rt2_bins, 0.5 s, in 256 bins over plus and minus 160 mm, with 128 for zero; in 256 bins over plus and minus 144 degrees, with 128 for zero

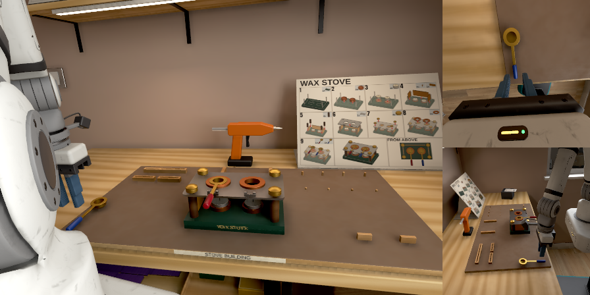R 348 271 77, 7 1 -100, 14 -99 0, 26. Base. Camera -13 -204 329, 90 33 -30, 32 -94 -6

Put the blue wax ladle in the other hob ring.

0 127 131 114 128 128 128 194 128 128 128
